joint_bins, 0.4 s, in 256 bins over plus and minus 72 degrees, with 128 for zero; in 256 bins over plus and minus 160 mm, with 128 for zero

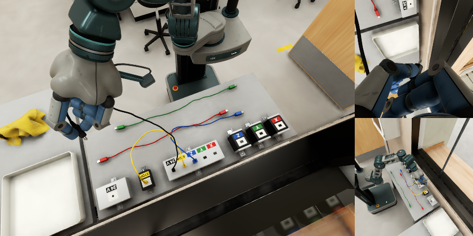R joints 64 -40 16 62 46 60 -23, 526 -482 406, 33 -54 -78, 54 -57 62, 7, tips 0 -3 155, -17 0 122, 0 23 160, 23 0 94. Torso joints 518. Base. Camera 691 -316 717, -38 7 -92, 27 96 -4

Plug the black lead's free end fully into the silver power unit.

149 118 134 140 84 111 115 0 128 128 128 128 128 128 128 128 128 128 128 128 128 128 128 128
